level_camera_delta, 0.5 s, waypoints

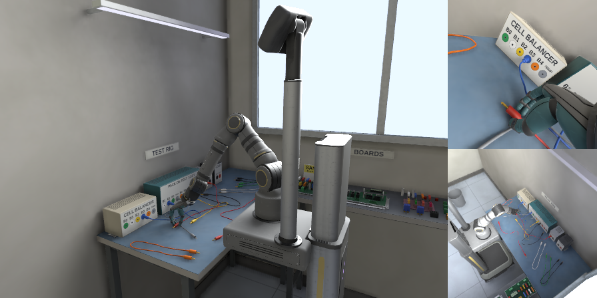R -225 613 1205, -3 99 -10, -89 2 45, 18, tips 14 24 104, 18 55 106, 4 53 104. Base. Camera 625, 0 22 98, 100 2 0

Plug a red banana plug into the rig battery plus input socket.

R502504502500500499493t498504500i500496499m499500501 B500500500
